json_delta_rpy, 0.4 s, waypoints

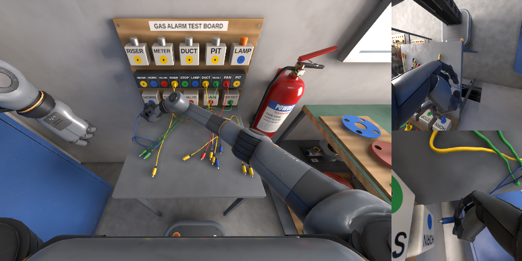R 647 266 838, 52 86 0, -49 30 -82, 0, tips 16 38 108, 24 52 109, 6 44 68, -13 41 61. L 408 372 954, 62 30 -72, 44 63 64, 6, tips 17 -30 107, 25 -63 109, 6 -44 75, -13 -40 67. Base. Head 0 50. Camera 127 0 1281, 65 0 -76, 0 -100 0

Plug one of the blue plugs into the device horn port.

{"right": {"position": {"x": 4.1, "y": 1.0, "z": -0.3}, "rotation": {"roll": 0.5, "pitch": 1.0, "yaw": -0.6}, "thumb": {"thumb_x": 2.3, "thumb_y": 4.6, "thumb_z": -2.3}, "index": {"index_x": -0.1, "index_y": -4.5, "index_z": -3.0}, "middle": {"middle_x": 0.0, "middle_y": 0.0, "middle_z": 0.3}, "ring": {"ring_x": 0.0, "ring_y": 0.1, "ring_z": 0.3}}, "left": {"position": {"x": 0.0, "y": 0.0, "z": 0.1}, "thumb": {"thumb_x": -0.1, "thumb_y": -0.1, "thumb_z": 0.0}, "index": {"index_x": -0.1, "index_y": -0.1, "index_z": 0.0}, "middle": {"middle_x": 0.0, "middle_y": -0.1, "middle_z": 0.5}, "ring": {"ring_x": 0.0, "ring_y": 0.0, "ring_z": 0.1}}, "base": {"forward": 0.1, "left": 0.0, "turn_left": 0.0}}
